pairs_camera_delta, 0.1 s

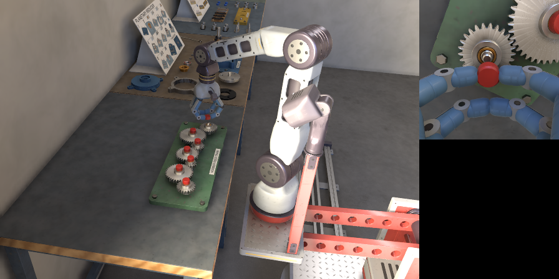R -14 -86 1495, -4 83 55, -94 16 -31, 16, tips 19 -16 130, 18 16 130, -18 6 130, -18 -6 130. Base. Camera 826, 3 -83 -55

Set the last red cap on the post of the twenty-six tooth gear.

position x=+1 y=+2 z=+0 rotation rx=-0.1 ry=+0.0 rz=+0.0 grip=-14 thumb thumb_x=+0 thumb_y=+10 thumb_z=-5 index index_x=+0 index_y=-15 index_z=-9 middle middle_x=+0 middle_y=-13 middle_z=-9 ring ring_x=+0 ring_y=+13 ring_z=-8 | base forward=+0 left=+0 turn_left=+0.0
